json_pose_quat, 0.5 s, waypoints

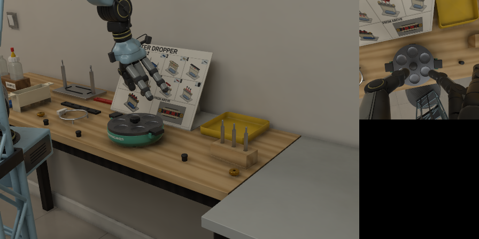R 488 -280 195, 18 -14 -97, -64 -77 -1, 46, tips 0 -36 176, 30 125 156, 0 33 178, -30 125 156. Camera -886 -757 636, 91 22 -36, 22 -97 -3
{"arm": {"position": [0.488, -0.280, 0.195], "rotation": [0.033, 0.934, -0.337, 0.111], "gripper": 0.046, "thumb": [0.000, -0.036, 0.176], "index": [0.030, 0.125, 0.156], "middle": [0.000, 0.033, 0.178], "ring": [-0.030, 0.125, 0.156]}}

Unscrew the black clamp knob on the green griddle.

{"arm": {"position": [0.497, -0.265, 0.181], "rotation": [-0.003, 0.758, -0.650, 0.051], "index": [0.030, 0.125, 0.157], "ring": [-0.030, 0.125, 0.157]}}
